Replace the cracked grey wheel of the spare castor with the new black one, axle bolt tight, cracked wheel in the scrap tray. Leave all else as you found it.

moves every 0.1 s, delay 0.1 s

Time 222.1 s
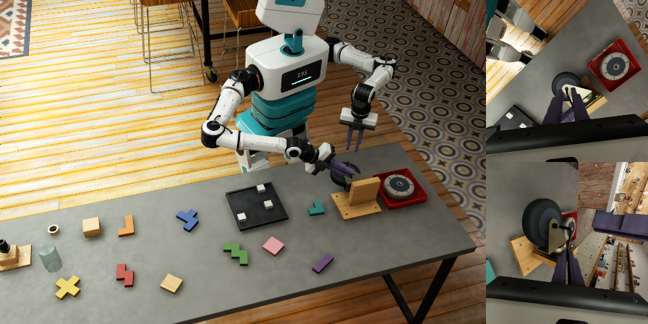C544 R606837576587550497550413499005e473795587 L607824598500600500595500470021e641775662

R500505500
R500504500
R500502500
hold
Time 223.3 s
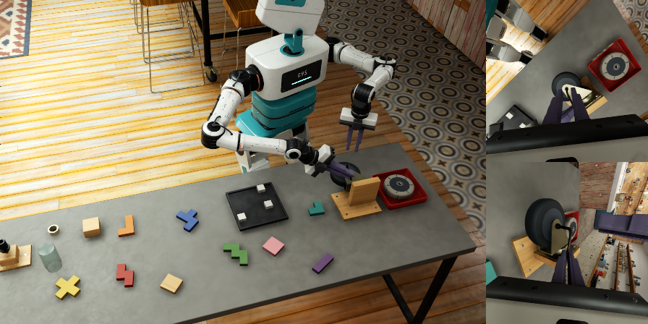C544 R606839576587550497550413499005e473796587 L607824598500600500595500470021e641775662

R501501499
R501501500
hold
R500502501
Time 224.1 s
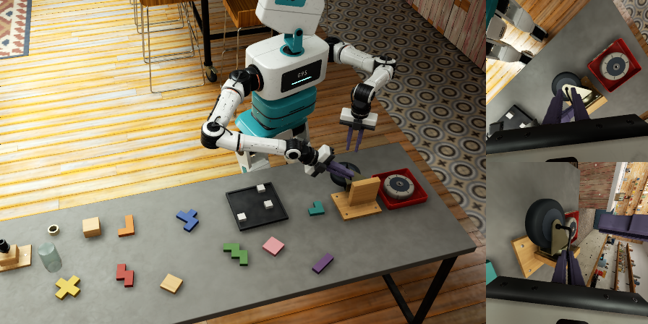C544 R606839576587549497549413499005e473796587 L607824598500600500595500470021e641775662

R499502498
R500502498499502501500
R501502499
R500502500499502500500
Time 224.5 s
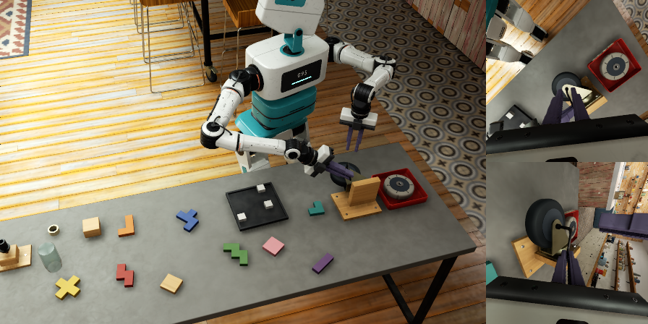C544 R606839576587549495549413497005e473796587 L607824598500600500595500470021e641775662

R500502501499502500500
R499502501
R498503501500502501500
R498503500
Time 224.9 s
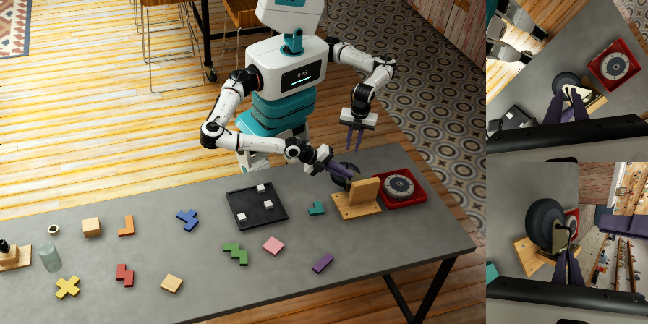C544 R605839576587549493549413496005e472797588 L607824598500600500595500470021e641775662

R498503500500501501500
R499502500499501501500
R499502500499502501500
hold
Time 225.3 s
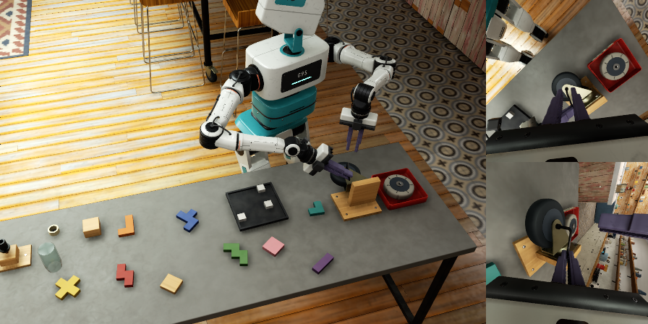C544 R605839576587549491549413495005e472797588 L607824598500600500595500470021e641775662

hold
hold
R500499500
R501496501499499501500
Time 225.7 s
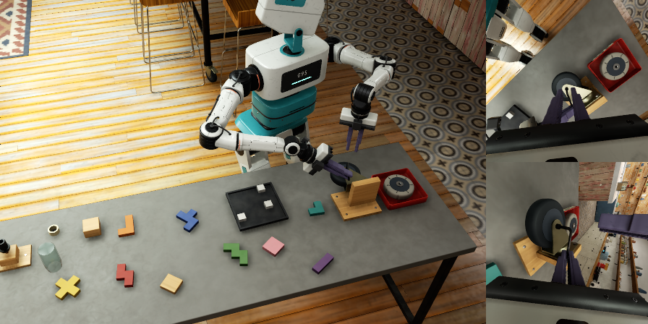C544 R605840576587549490549413494005e472798588 L607824598500600500595500470021e641775662

R504495501499493501500e505495498
R506496500500488500500e506500498
R505496500500491499500e504503499
Re501501500
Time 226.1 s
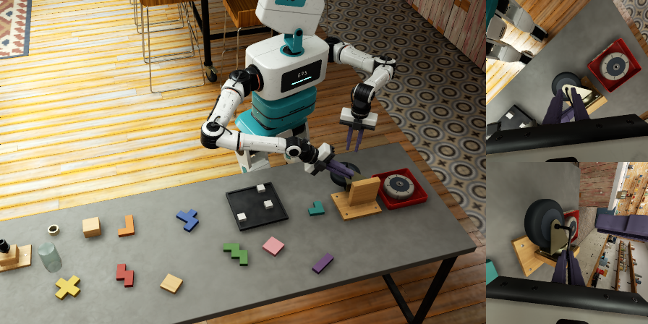C544 R606838576587550499550413500005e474797587 L607824598500600500595500470021e642775662

hold
hold
hold
hold
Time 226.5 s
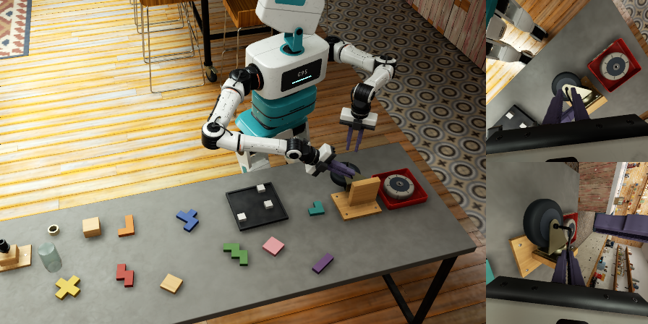C544 R607838577587549500549413501005e474797587 L607824598500600500595500470021e642775662

hold
R501503499500499500500
R501504499499499500500
R501503500499499500500
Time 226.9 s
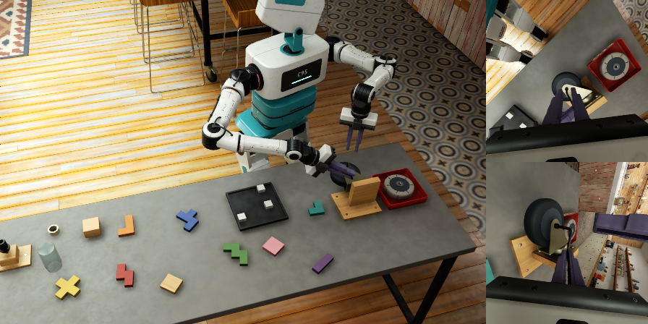C544 R607839576587549500549413502005e474798587 L607824598500600500595500470021e642775662

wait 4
R500501500
hold
R500501500
R500502500
R500502499
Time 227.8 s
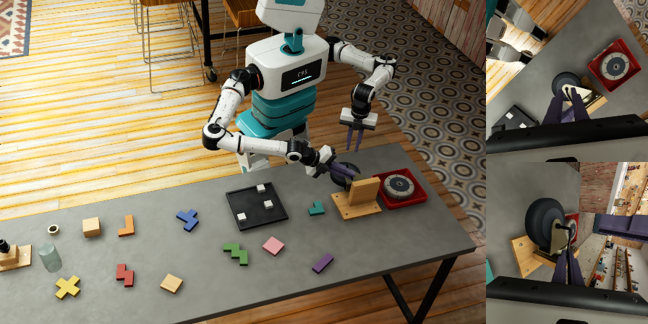C544 R607839576587549501549413502005e474798587 L607824598500600500595500470021e642775662

hold
R501502499
R501502500
hold
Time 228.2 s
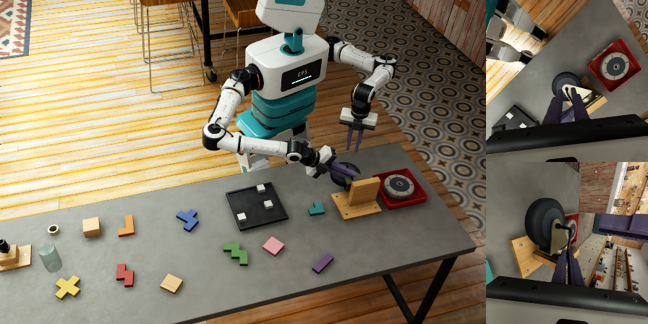C544 R607839576587549501549413502005e474798587 L607824598500600500595500470021e642775662

R500502501
R499502501
R499502499
R498502498500501500500
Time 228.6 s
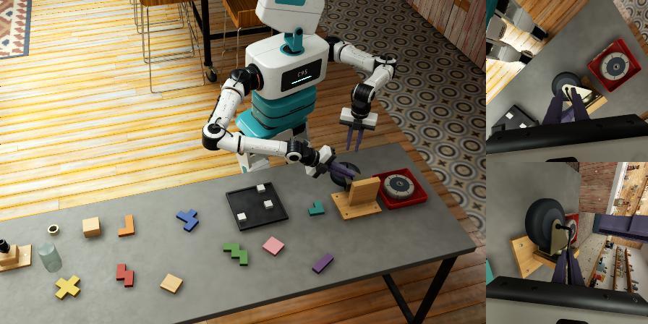C544 R607839576587549501549413502005e474798587 L607824598500600500595500470021e642775662

hold
R499502497499502501500
R500502497499502501500
R501502498
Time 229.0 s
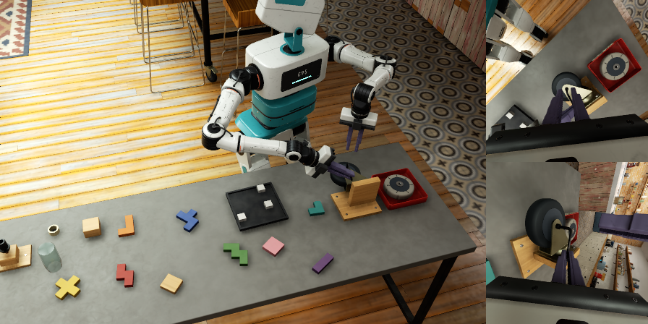C544 R606839576587549499549413500005e474798587 L607824598500600500595500470021e642775662

R501502499499502500500
R500502500
R499501501498502500500
R497501501499502501500
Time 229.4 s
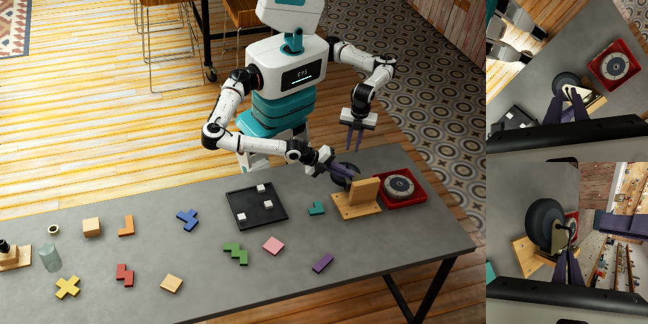C544 R606839576587549497549413499005e474798587 L607824598500600500595500470021e642775662

R497502500
R497502499500501500500
R497502498499502500500
R499502497
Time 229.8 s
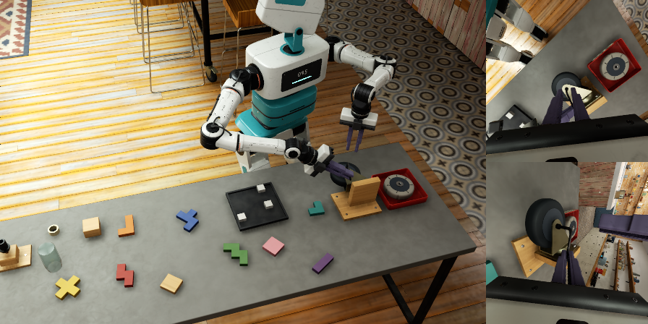C544 R606839576587549495549413498005e473798588 L607824598500600500595500470021e642775662

R501502497499501501500
R502502498
R501502499499502501500
R500502500
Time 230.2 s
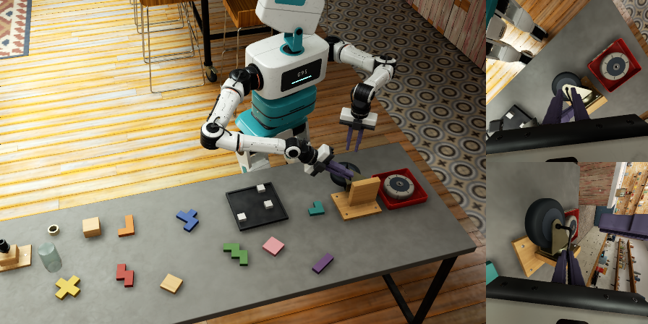C544 R606839576587549494549413497005e473798587 L607824598500600500595500470021e642775662

R498502501499502500500
R497502501499502500500
R496502501499502501500
R497502499
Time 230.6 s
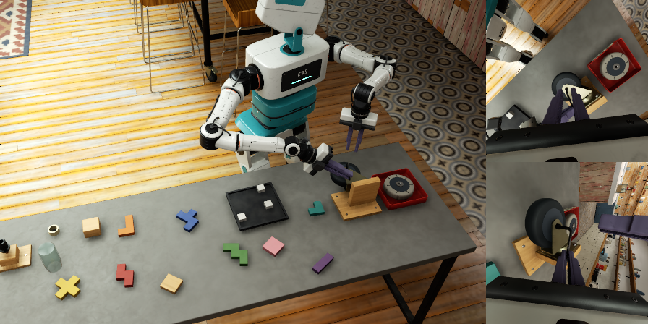C544 R605839576587549490549413496005e472799588 L607824598500600500595500470021e642775662

R498503498500501501500
R500503498
R500502499499501501500
R499502500499502501500
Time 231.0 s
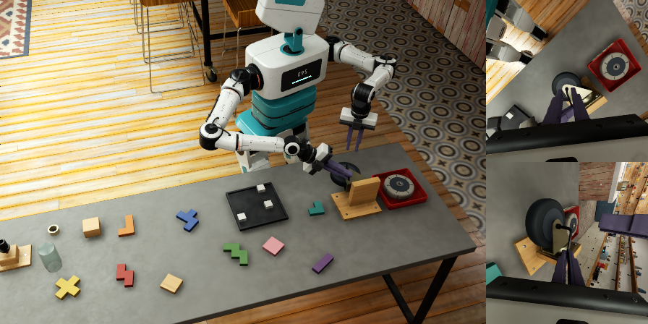C544 R605839576586549489549413494005e472799588 L607824598500600500595500470021e642775662

hold
hold
R500502500499500501500
hold
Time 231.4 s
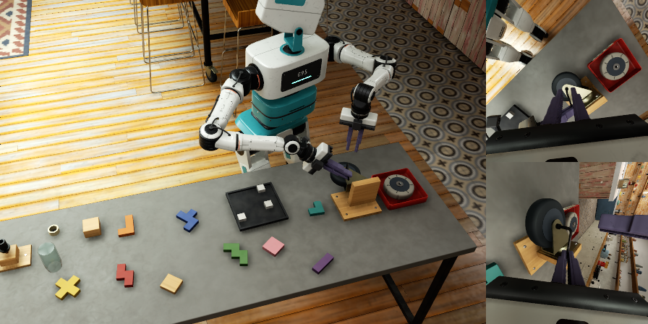C544 R604839576586549488549413494005e471800588 L607824598500600500595500470021e642775662

hold
R500500500
R500498500
R498496500499504501500
R496494500498507500500
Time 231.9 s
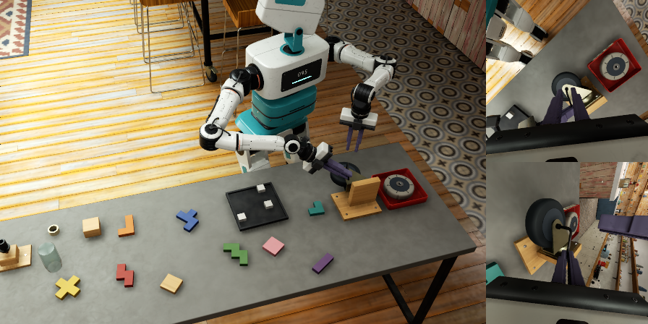C544 R604839576586550487550413494005e471799588 L607824598500600500595500470021e642775662

R496496500499506499500
hold
R501500500500500500500
hold
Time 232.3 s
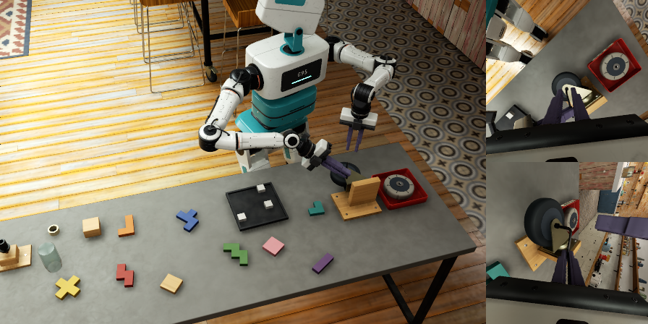C544 R603838576585549480549413492005e471801589 L607824598500600500595500470021e642775662

hold
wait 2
R500501500501500500500
R500502500
R500503500501500499500
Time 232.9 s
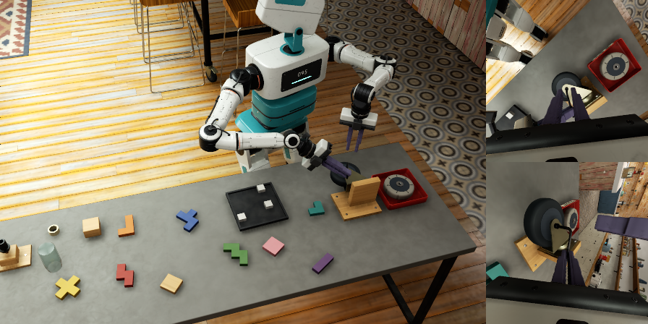C544 R603838576584550480549413491005e471801589 L607824598500600500595500470021e642775662

hold
R499500499
hold
R500500500
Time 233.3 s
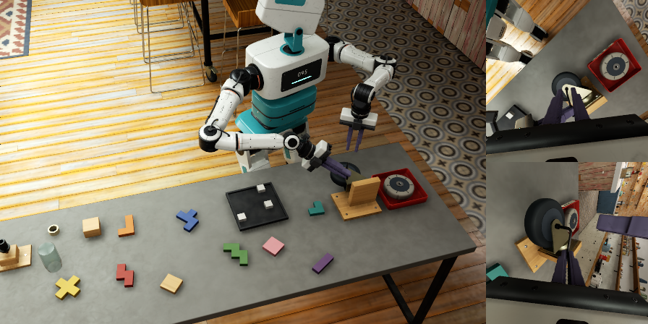C544 R603839576585549481548413491005e471802589 L607824598500600500595500470021e642775662

R500501500
R500502500
hold
R500502500
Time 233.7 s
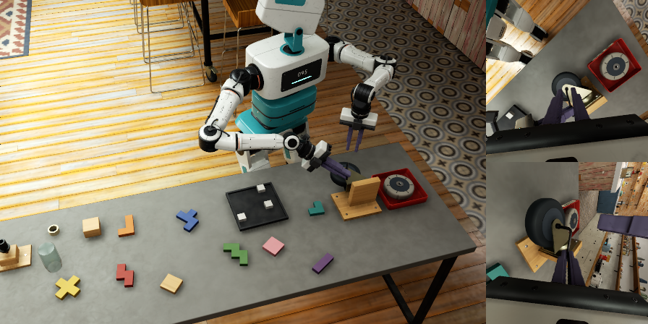C544 R603839576585549481548413491005e471802589 L607824598500600500595500470021e642775662

hold
hold
R500501499
R501501499
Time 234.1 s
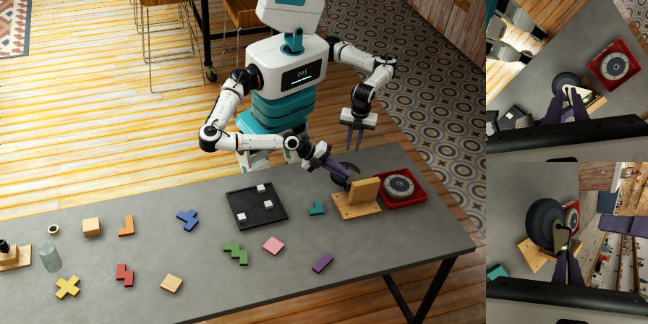C544 R603840576585549481548413490005e471802589 L607824598500600500595500470021e642775662

R501501500
R500501500
hold
R499501500
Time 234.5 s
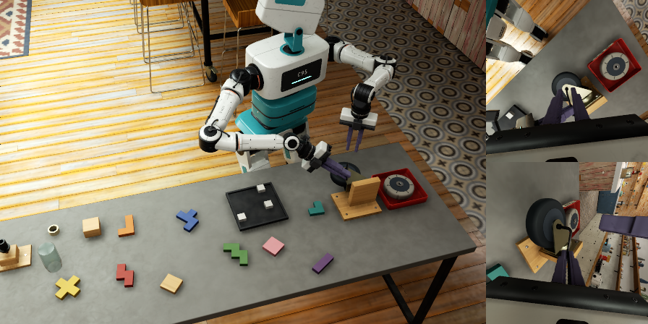C544 R603840576585549481548413491005e471802589 L607824598500600500595500470021e642775662

R498501500
R498501499500501501500
R498502498500502501500
R499501497
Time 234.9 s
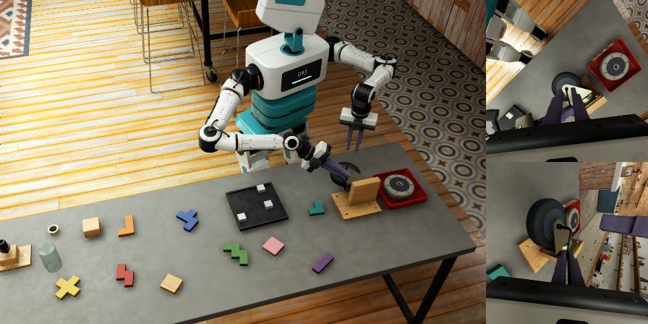C544 R603840576585549480548413489005e470803589 L607824598500600500595500470021e642775662

R500501498499501500500
R501501499499502500500
hold
R499502501500502500500
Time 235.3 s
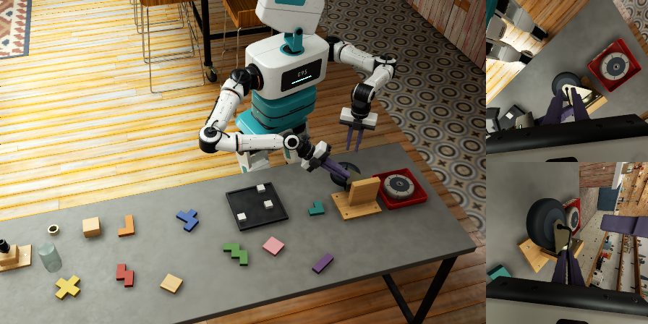C544 R603840576584549478548413489005e471804589 L607824598500600500595500470021e642775662

R498502501
R497501501500502501500
R497502500
R498501499499501501500
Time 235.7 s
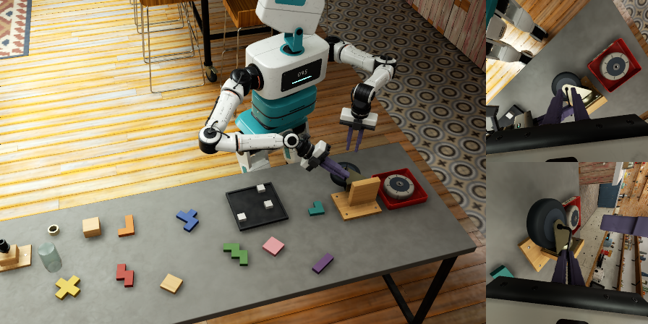C544 R602840576584549476547413487005e470805589 L607824598500600500595500470021e642775662

R499502498
R499502498499502501500
R500502498
R501502499499502501500
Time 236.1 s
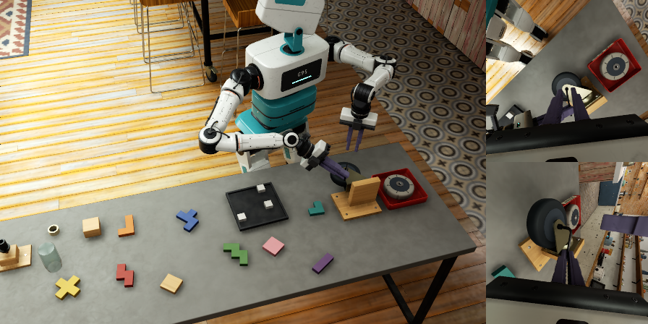C544 R602841576583549474547413486005e471805589 L607824598500600500595500470021e642775662

R501502500
R499502501499502500500
R498502501500502500500
R497502501500502501500
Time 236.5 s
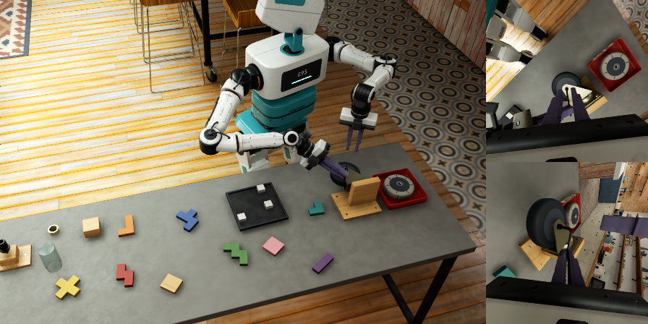C544 R601841576583549471546413485005e471807590 L607824598500600500595500470021e642775662

R497502500
R497502500499501501500
R498502499
R499502499500501501500
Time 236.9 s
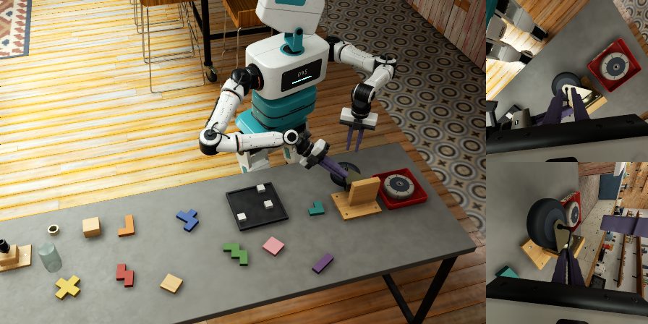C544 R601840577582549470546413484005e471807590 L607824598500600500595500470021e642775662

R499503500500502501500
hold
hold
R497503501500505501500
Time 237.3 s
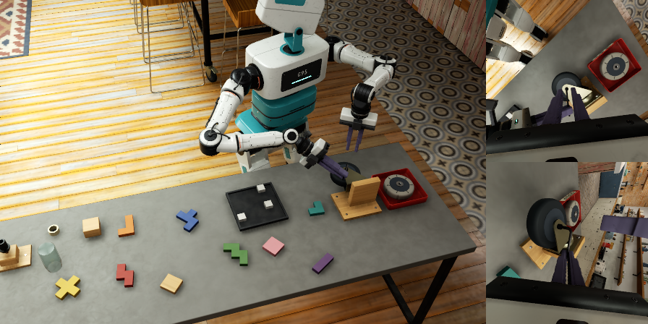C544 R601840577581549468546413483005e471808590 L607824598500600500595500470021e642775662

R495503501500509501500
hold
R499503500
R499503500500501501500
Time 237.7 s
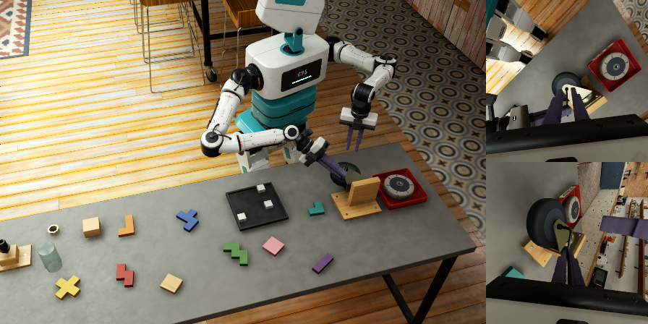C544 R599840577579548462544413480005e472810590 L607824598500600500595500470021e642775662

hold
hold
R497503501500505502500
R495503502500508501500
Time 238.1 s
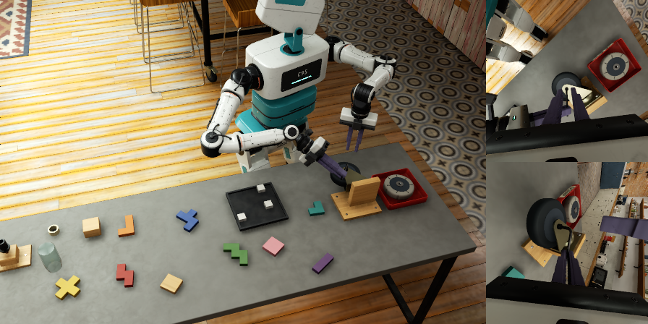C544 R599840577577549459544413479005e473810590 L607824598500600500595500470021e642775662

R497503501501506501500
hold
R499503500
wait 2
R497503502500505501500
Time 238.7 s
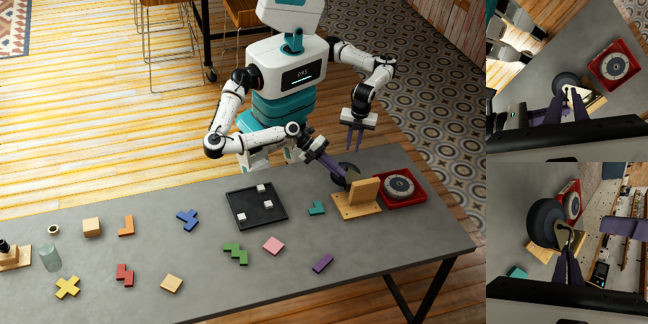C544 R598840577575549456543413477005e474812590 L607824598500600500595500470021e642775662

R495503502500508501500
hold
R499503501501502501500
hold
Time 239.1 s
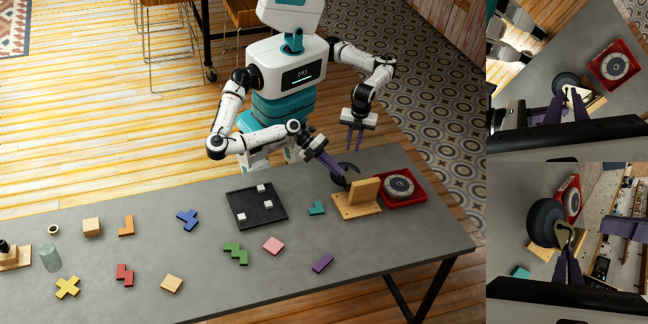C544 R597840578572548451541413475005e477813589 L607824598500600500595500470021e642775662

hold
R497503502501505501500
R495503503501509501500
hold
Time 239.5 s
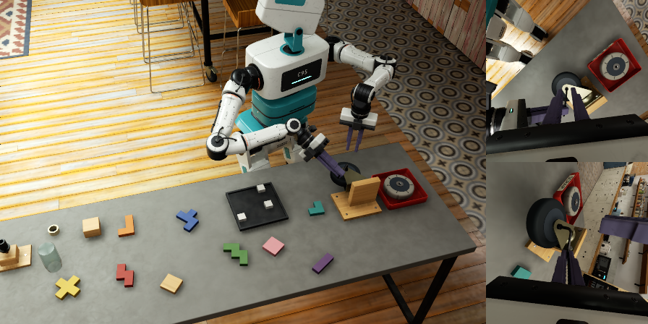C544 R597840578570549447540413473005e480815589 L607824598500600500595500470021e642775662

R498503501501502500500
hold
hold
R498503504501505501500e511484491
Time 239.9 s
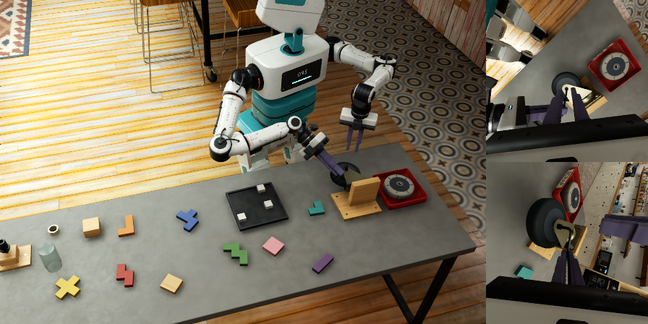C544 R596840578568548445539412472005e480815589 L607824598500600500595500470021e642775662

R496503504501508501500e519470487
R497503502e511478492
R498503501502502501500e505492498
Re502498499
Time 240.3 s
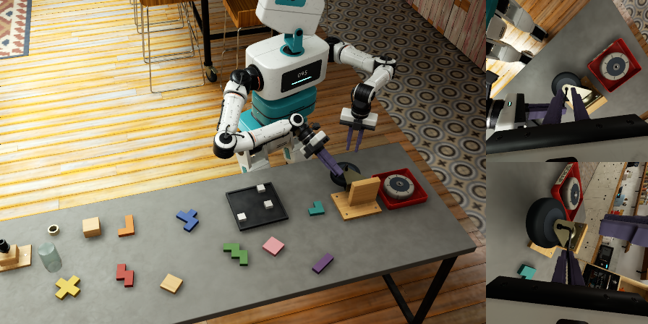C544 R595840579565548441538413469005e484807586 L607824598500600500595500470021e641775662

hold
hold
R497503504501505500500e512492497
R495503504501508500500e519485495
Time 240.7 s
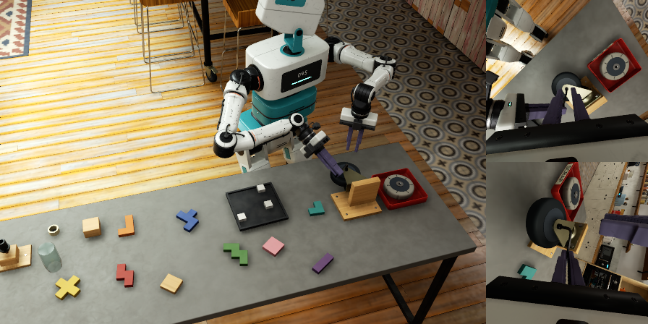C544 R595840579564549441538413469005e484806586 L607824598500600500595500470021e641775662

Re513487497
R498503502502502501500
hold
hold
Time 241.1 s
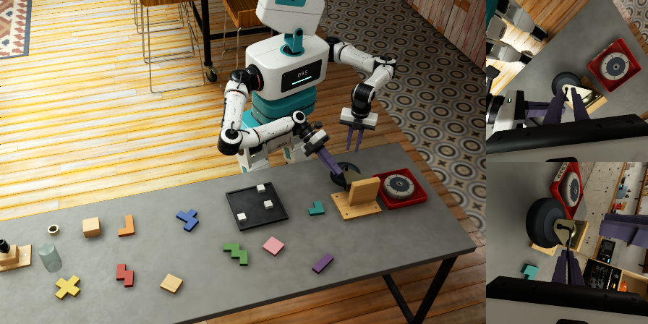C544 R595840579560549437536413467005e489802584 L607824598500600500595500470021e641775662

hold
R497503503501505500500
R495503504501508500500
hold
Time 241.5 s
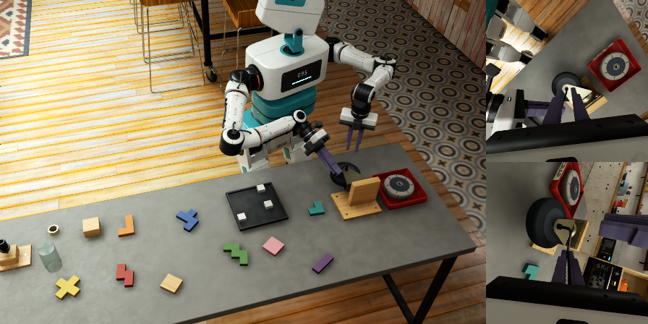C544 R594840580557548433534412466005e492803584 L607825598500600500595500470021e642775662

R497503503502503500500
hold
hold
R496503504502503500500
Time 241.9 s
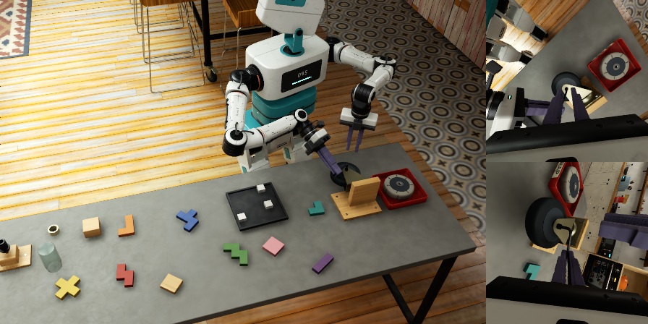C544 R594840580556548433533412465005e493803584 L607825597500600500595500470021e642775662

R496503505502505500500
hold
hold
R496503504503502500500
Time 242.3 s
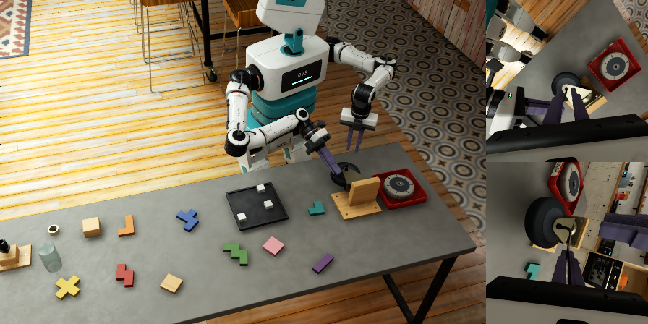C544 R594840580554548431533412465005e495803584 L607825597500600500595500470021e642775662

hold
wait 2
R497503504503500500500
R499503503503497500500
R500503502503494500500
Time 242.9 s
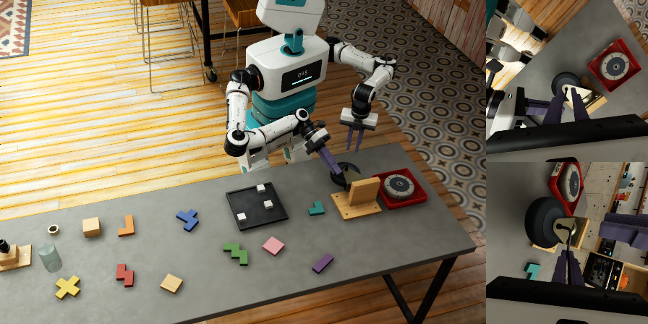C544 R594840580555548432533412465005e495803584 L607825597500600500595500470021e642775662

R501503501503492500500
R502502501502492499500
R501500501502494499500
R500498502501496500500
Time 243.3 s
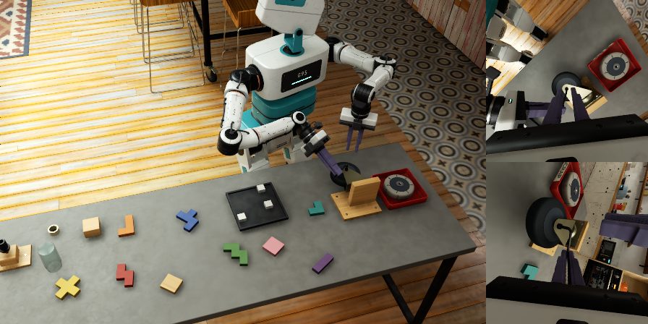C544 R595841579561549438536413467005e489802584 L607825597500600500595500470021e641775662

R500495502
R500494502
R500492502
R500494502
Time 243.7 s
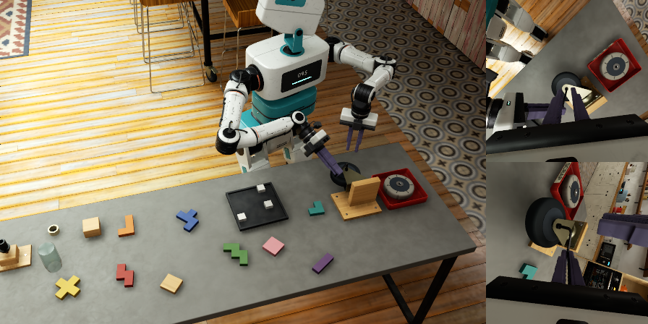C544 R595839579563549440537413467005e486800584 L607824598500600500595500470021e641775662

hold
hold
hold
R500496499 L502494501499496500540
R498490498 L505489503498490499540
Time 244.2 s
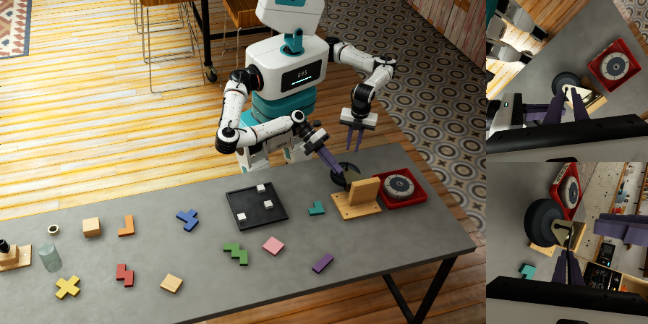C544 R595838579563549440537413467005e486800584 L607824598500600500595500470021e641775662

R489483493 L510491505496480499540
R479480486502501499500 L513497506495471499540
R470485478510504495500 L515499507494468499540
R462492476518508491500 L515499508494467500540
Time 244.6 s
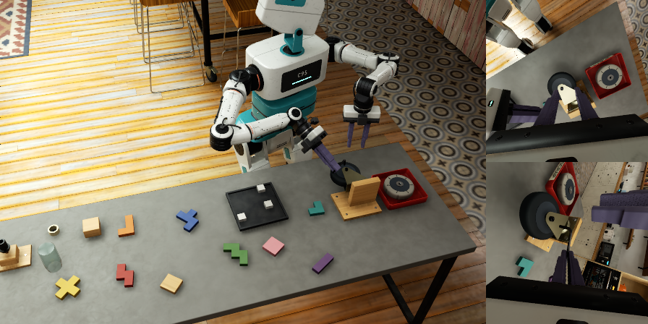C544 R588831575563550441535414464005e473796587 L612821600503600494600498505062e648773667

R456497478520510489500 L516499508493467501540
R454500481520510490500 L516499508493468501538
R452501485519509491500 L515499507493468502500
R450501489518509492500 L515499507492468503500
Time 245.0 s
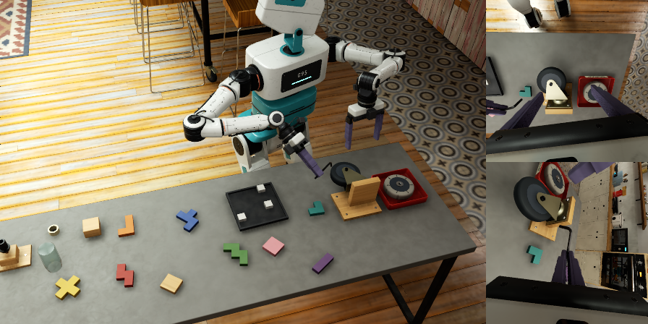C544 R571830567563557447517423439005e454794597 L618821603506599486588501547128e654773673

R449500496517510493500 L515499508492468504500
R449500500517510494500 L516499508492468505500
R449501505517510494500 L516499508492468505500e513498519
R449501509517510494500e470498550 L515499507491469505500
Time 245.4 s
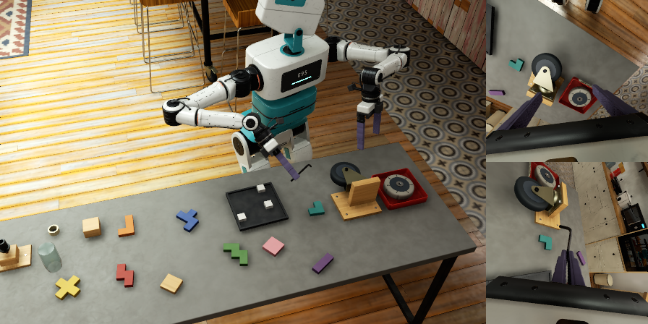C544 R549830564563562454499441419005e434791616 L625820606510597477555514582128e661773681

R450501514518510494500e476503551 L515498508491469506500
R451501518519511495500 L515499508490469507500
R453502520519512495500 L516499507490469508500
R453502520520512495500 L515499508490470508500
